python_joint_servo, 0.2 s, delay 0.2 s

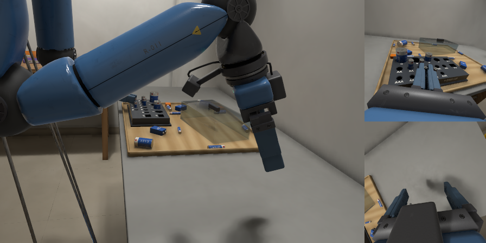R joints 1 -5 125 0 -96 18, 472 -221 938, 42 -1 -91, -29 -95 -12, 94. L joints 88 -2 71 76 -104 67, 299 450 838, 93 -34 -14, -35 -94 0, 9. Torso joints 713. Base. Camera 224 -622 1121, 23 92 -32, 97 -22 7
right.servo_j([0.011, -0.084, 2.185, -0.005, -1.673, 0.306])
right.gripper.move(0.094)
left.servo_j([1.534, -0.030, 1.245, 1.327, -1.815, 1.163])
left.gripper.move(0.009)
torso.move(0.713)
base.move(0.000, 0.000, 0.000)

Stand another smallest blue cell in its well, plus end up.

left.servo_j([1.535, -0.024, 1.222, 1.321, -1.811, 1.145])
left.gripper.move(0.049)
